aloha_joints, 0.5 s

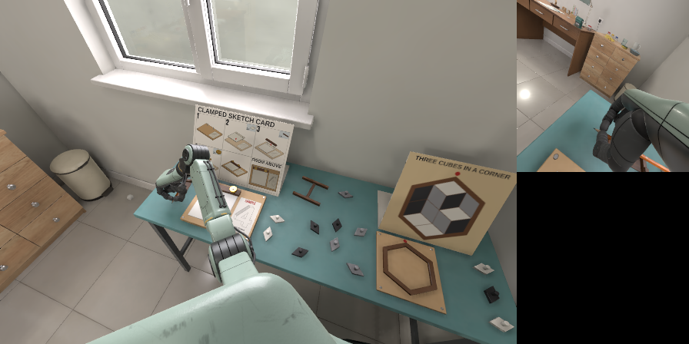R joints -91 40 67 33 -87 -46, -65 660 783, -8 -10 -99, -81 59 0, 0, tips 24 45 129, 26 64 131, 8 54 75, -13 52 66. Torso joints 521. Base. Head 68 48. Camera 59 73 1500, 25 62 -74, 93 -37 0
[-1.596, 0.693, 1.166, 0.576, -1.522, -0.802, 0.00, 0.024, 0.045, 0.129, 0.026, 0.064, 0.131, 0.008, 0.054, 0.075, -0.013, 0.052, 0.066, 0.521, 0.000, 0.000, 0.000, 1.188, 0.838]

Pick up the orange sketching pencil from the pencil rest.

[-1.573, 0.786, 0.921, 0.665, -1.528, -0.913, 0.00, 0.025, 0.055, 0.124, 0.028, 0.053, 0.123, 0.008, 0.054, 0.076, -0.013, 0.052, 0.067, 0.521, 0.000, 0.000, 0.000, 1.187, 0.838]
